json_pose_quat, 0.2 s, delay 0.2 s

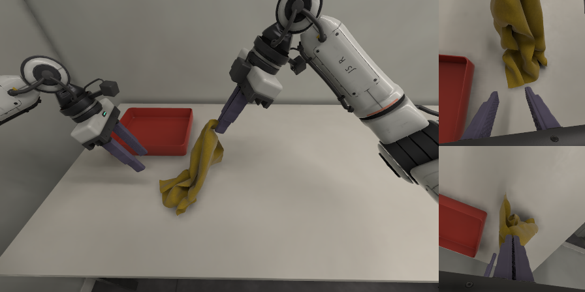R 489 -2 1034, 0 46 -89, -98 -20 -10, 2. L 472 225 931, 1 -36 -93, -98 -21 7, 53. Base. Head 0 45. Camera 151 0 1304, 71 0 -71, 0 -100 0
{"right": {"position": [0.489, -0.002, 1.034], "rotation": [0.185, -0.758, 0.607, 0.149], "gripper": 0.002}, "left": {"position": [0.472, 0.225, 0.931], "rotation": [0.141, 0.768, -0.612, 0.120], "gripper": 0.053}, "base": [0.000, 0.000, 0.000], "head": [0.001, 0.786]}

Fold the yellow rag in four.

{"right": {"position": [0.476, 0.013, 1.096], "rotation": [0.198, -0.742, 0.618, 0.169], "gripper": 0.005}, "left": {"position": [0.466, 0.236, 0.944], "rotation": [0.180, 0.733, -0.635, 0.162], "gripper": 0.057}, "head": [0.000, 0.786]}
